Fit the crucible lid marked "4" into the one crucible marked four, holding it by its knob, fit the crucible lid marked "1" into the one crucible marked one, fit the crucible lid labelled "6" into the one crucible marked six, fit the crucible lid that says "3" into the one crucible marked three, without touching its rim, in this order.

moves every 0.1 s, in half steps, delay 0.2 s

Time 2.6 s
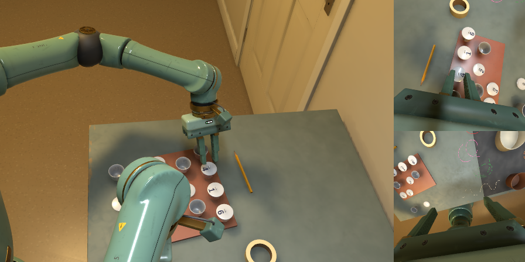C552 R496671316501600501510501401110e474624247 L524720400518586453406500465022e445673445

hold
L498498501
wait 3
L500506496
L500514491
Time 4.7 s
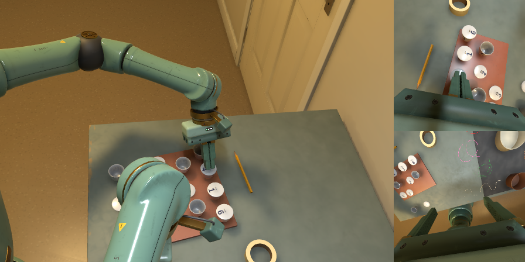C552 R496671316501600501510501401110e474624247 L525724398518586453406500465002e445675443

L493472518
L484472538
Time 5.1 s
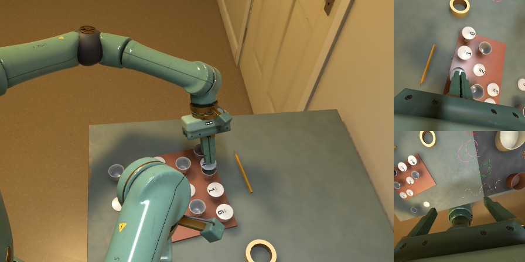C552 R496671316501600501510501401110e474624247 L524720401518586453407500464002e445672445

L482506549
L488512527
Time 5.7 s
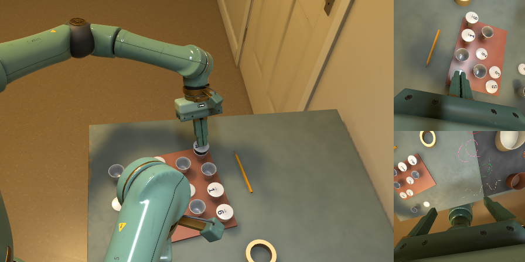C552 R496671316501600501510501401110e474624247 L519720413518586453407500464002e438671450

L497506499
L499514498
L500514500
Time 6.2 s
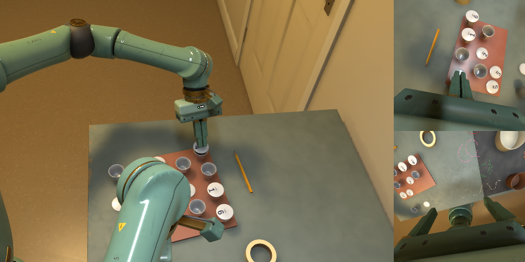C552 R496671316501600501510501401110e474624247 L519722413518586453407500465002e438672450

L500504500
L500502500
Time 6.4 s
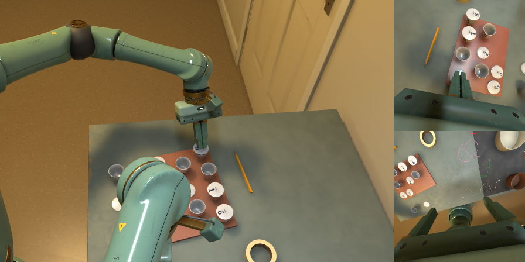C552 R496671316501600501510501401110e474624247 L519723413518586453406500465002e438673450

hold
hold
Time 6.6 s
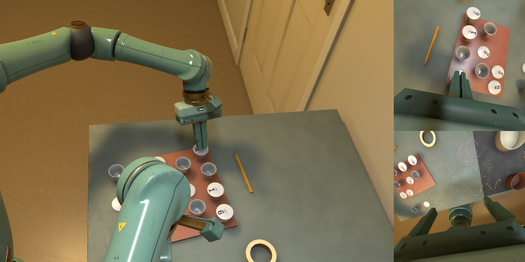C552 R496671316501600501510501401110e474624247 L519724413518586453407500465002e438673450

L497500499500500500520
hold
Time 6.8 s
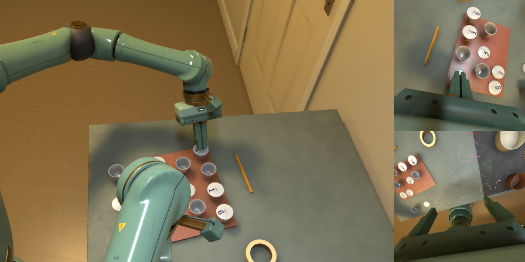C552 R496671316501600501510501401110e474624247 L519724413518586453407500465002e438673450

hold
L500498500
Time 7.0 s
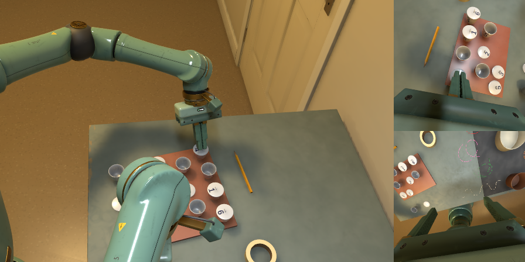C552 R496671316501600501510501401110e474624247 L519724413518586453407500464006e438673450

hold
hold
L498486505
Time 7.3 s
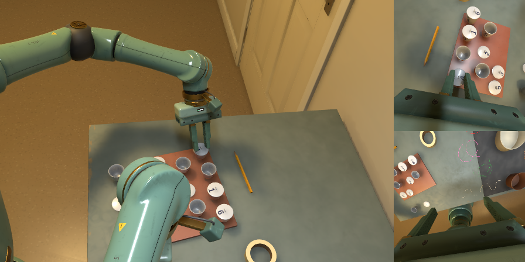C552 R496671316501600501510501401110e474624247 L519724413518586453407500464022e438673450

L497474503
L505472476
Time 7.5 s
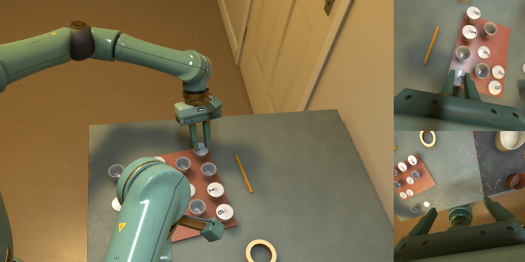C552 R496671316501600501510501401110e474624247 L519724413518586453406500465022e438673450

L516476443500502500500
L523488418
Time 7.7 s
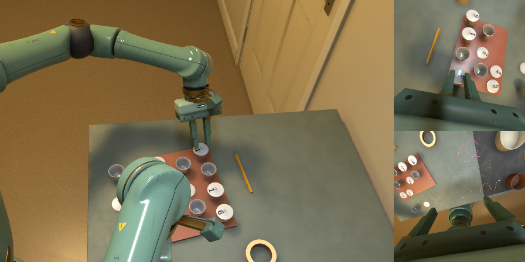C552 R496671316501600501510501401110e474624247 L519721413518586453407500464022e438672450

L526498410500502500500
L525500417500502500500
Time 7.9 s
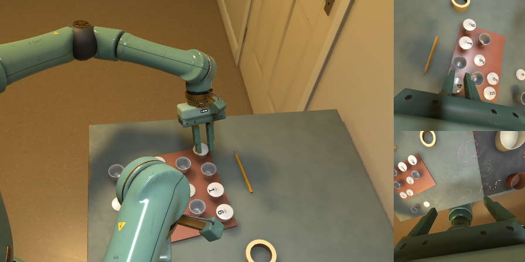C552 R496671316501600501510500401110e474624247 L522719406518586453406500465022e441671448

L521500429502502499500e536496462
L515500450
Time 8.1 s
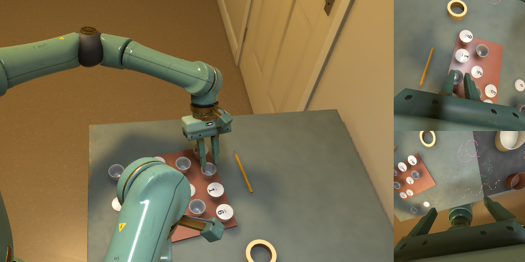C552 R496671316501600501510500401110e474624247 L525719395517587453406500466022e445672444

L508498468
L502498486
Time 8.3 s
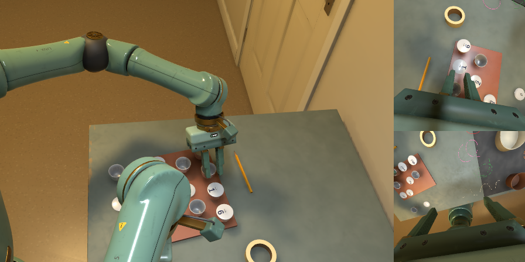C552 R496671316501600501510501401110e474624247 L527719388517587453406500467022e450672440

hold
hold
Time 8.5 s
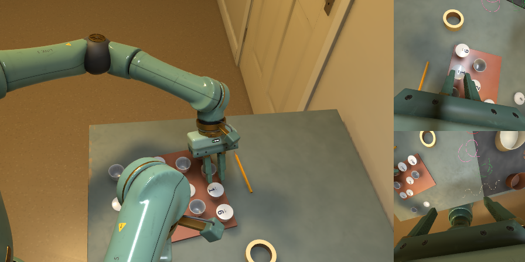C552 R496671316501600501510501401110e474624247 L528719386517587453406500467022e451672438

L502510495
L504520489
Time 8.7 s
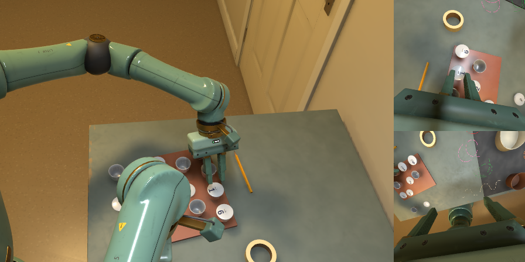C552 R496671316501600501510501401110e474624247 L528719386517587453406500467022e451672437

L503520488
L502516490
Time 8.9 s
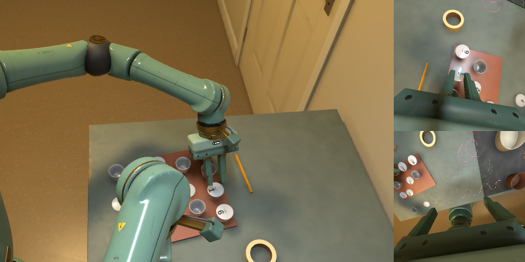C552 R496671316501600501510501401110e474624247 L528721385517587453406500467022e452672437

L501512493
L500506496
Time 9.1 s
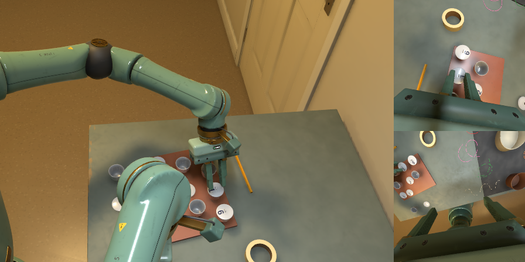C552 R496671316501600501510501401110e474624247 L529723383517587453406500467022e452674436

hold
hold
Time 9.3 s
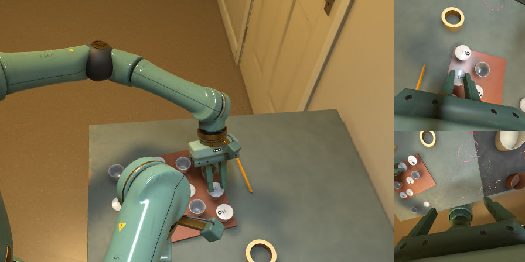C552 R496671316501600501510501401110e474624247 L529724383517587453406500467022e453674435

L498498501500500500478
hold
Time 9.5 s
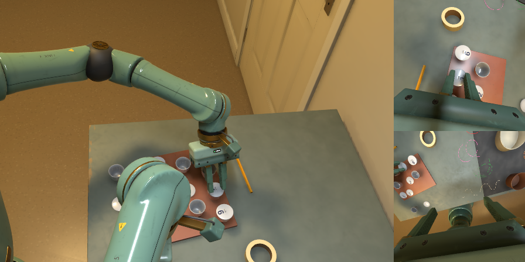C552 R496671316501600501510501401110e474624247 L529724383517587453406500467022e453675435

hold
hold
